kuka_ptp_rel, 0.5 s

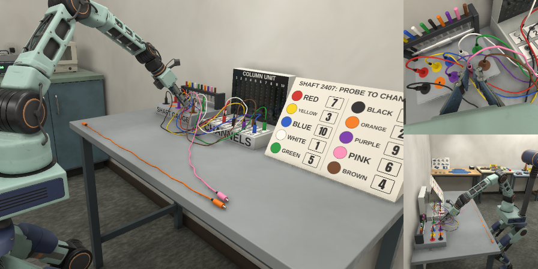R joints -36 39 -19 84 -21 26 49, 722 202 93, 63 -9 -77, -14 -99 1, 13. Torso joints 223. Base. Camera -111 -848 402, 63 70 -33, 75 -66 3

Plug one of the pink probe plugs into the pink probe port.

PTP_REL {A1 -0.68, A2 0.80, A3 -0.07, A4 -1.47, A5 0.23, A6 0.97, A7 0.43}
GRIP(0.0)
